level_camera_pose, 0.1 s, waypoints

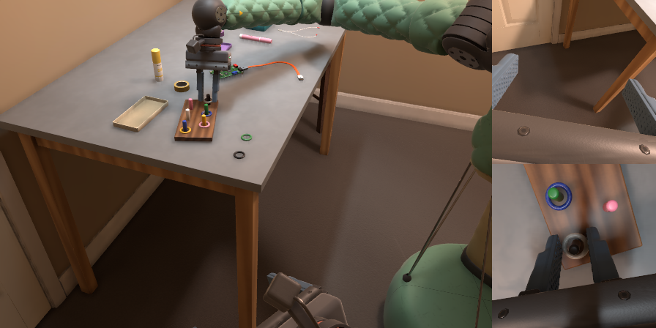R -104 553 995, -5 94 -34, -99 0 16, 27. L -8 451 292, -58 47 67, 76 2 65, 110. Camera 591, 0 62 79, 100 0 0
R474638499495594466401500516027 L498613323442547567576502565110

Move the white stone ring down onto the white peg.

R474632499494594466401500517022 L498613323442547567576503565110
